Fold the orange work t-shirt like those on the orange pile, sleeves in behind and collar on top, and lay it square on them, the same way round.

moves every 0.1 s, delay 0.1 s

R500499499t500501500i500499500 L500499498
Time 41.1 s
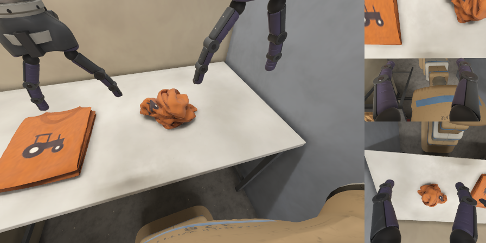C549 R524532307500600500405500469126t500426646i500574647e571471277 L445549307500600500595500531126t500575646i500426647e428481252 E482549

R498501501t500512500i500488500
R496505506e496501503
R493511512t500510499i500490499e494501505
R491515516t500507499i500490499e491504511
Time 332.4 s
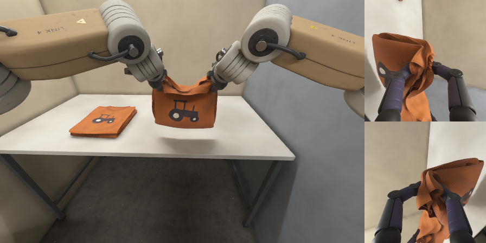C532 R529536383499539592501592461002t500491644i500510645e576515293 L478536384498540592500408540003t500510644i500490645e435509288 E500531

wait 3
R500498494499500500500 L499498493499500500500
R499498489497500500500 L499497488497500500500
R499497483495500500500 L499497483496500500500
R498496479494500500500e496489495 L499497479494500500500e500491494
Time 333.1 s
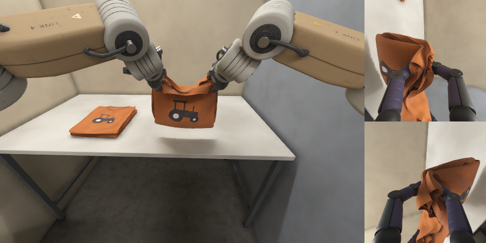C532 R529536380498541591501591459002t500491644i500510645e576515292 L478536381498542591500409542003t500510644i500490645e434508288 E500531

R498496476492500500500e495484492 L498497475492500500500
R499496472491500499500e495481490 L498496471491500500500e500487491
R499497471491500499500e495480488 L498497470491500500500e500484488
R499497470490501500500e495480487 L498497470491500500500e501481485
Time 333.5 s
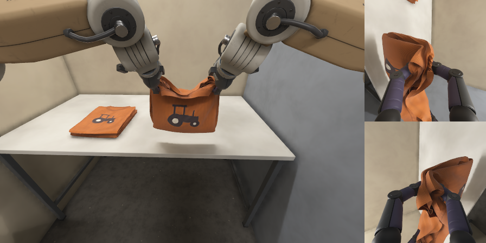C532 R528535370498551586502586449002t500491644i500510645e575508289 L478536370499552586499414552003t500509644i500490645e433503285 E500531

R499496470490501500500e495478485 L497497469490500500500e501480483
R498496469490500500500e495478483 L497496468490500500500e501480482
R498496469490500500500e495479483 L498496469490500500500e502482482
R498497469489500500500e495481483 L498497469490500500500e502483481
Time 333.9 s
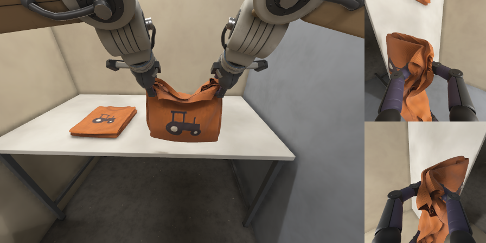C532 R527535358499562578501578438002t500491644i500510645e574499282 L477535358499563578499422563003t500509644i500490646e433494277 E500531

R498497470490500500500e495483484 L498497469490500500500e502484481
R498497469490500500500e496484483 L498497468491500500500e502485480
R499497467490500499500e497483481 L499497466491500500500e501484478
R499497467491500499500e498484480 L498497466491500501500e501486479
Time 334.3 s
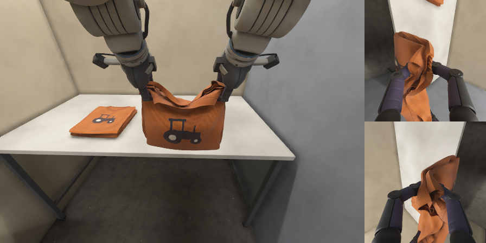C532 R527534345499573568501568427002t500491644i500510645e573491274 L477535344499572569499431572003t500509644i500489646e432486268 E500531

R498497466492500500500i500457467e499484479 L498497466491500500500e498489483
R498497465492500500500e499485478 L498498465491500500500e496493487
R498497464491500500500e499486477 L498498464492500500500e495495489
R499498464491500500500e499487476 L498498464492500500500e496493486
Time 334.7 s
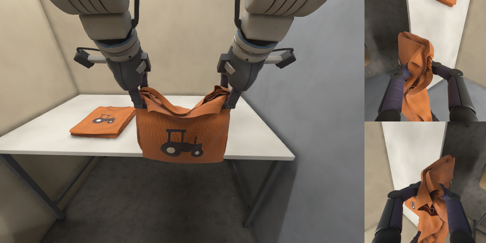C532 R526534331499580560502560420002t500491644i500510645e573484265 L476534330499580560499440580003t500509644i500489646e431481260 E500531

R499498465492500500500e499489478 L498498465492500500500i500545465e497492483
R499498464492500500500e500490479 L498498464491500500500e497493484
R498498464491500500500e500492481 L498498464491500500500
R498498465491500500500e500494485 L498498465492500500500
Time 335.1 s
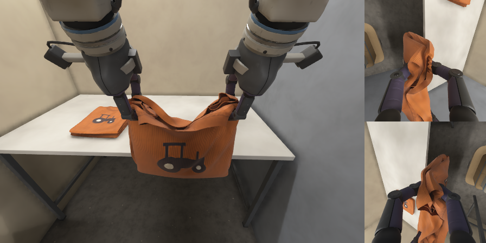C532 R526534316499586550502550414002t500491644i500510645e574479255 L475534315499587550498450587003t500509644i500489646e429478253 E500531

R498498466492500500500 L498499467492500500500
R499498466492500500500 L499499467492500500500e497496488
R499498471493500500500 L499498470493500501500e498496485
R499498475494500500500 L499498475494500500500e498497489
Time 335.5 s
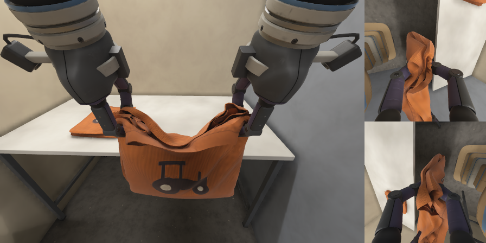C532 R525534301499592540501540408002t500492644i500510645e575476249 L475534301499591541498459591003t500509644i500489646e426476248 E500531

R499498480495500500500 L499499480495500500500e497499495
R499499485496500499500 L499499485496500500500e498500499
R500499491 L499499491
hold
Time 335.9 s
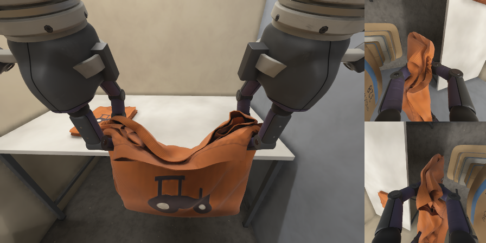C532 R525534294500594535502535406002t500492644i500510645e575476247 L474534294499594535498465594003t500509643i500489646e425475245 E500531

hold
hold
hold
hold
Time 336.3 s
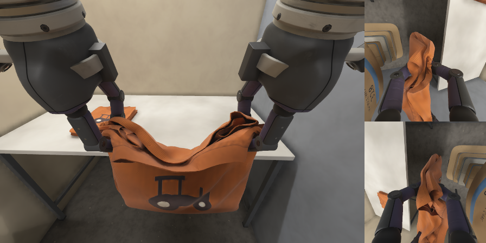C532 R525534294500594534502534406002t500492644i500510645e575476247 L474534293499594535498465594003t500509643i500489646e425476245 E500531

R500500499
hold
hold
hold
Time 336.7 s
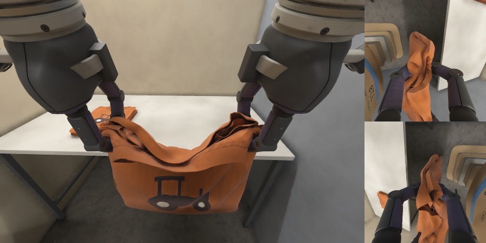C532 R525534294500594534502534406002t500492644i500510645e575476247 L474534293499594535498465594003t500509643i500489646e425476245 E500531

hold
hold
hold
B501501500
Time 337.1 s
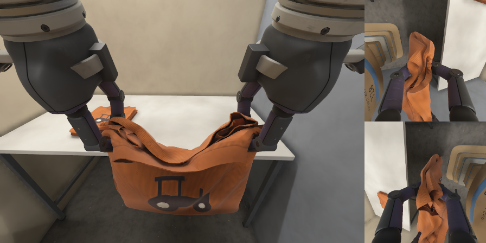C532 R525534294500594534502534406002t500492644i500510645e575476247 L474534293499594535498465594003t500509643i500489646e425476245 E500531

B504505500
B509510500
B514515500
B518520500
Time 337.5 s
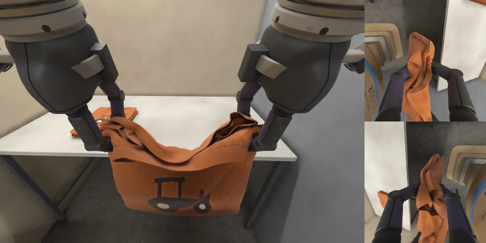C532 R525534294500594534502534406002t500492644i500510645e575476247 L474534294499594535498465594003t500509643i500489646e425476245 E500531

B523525499
B527530499
B530534500
B534539500
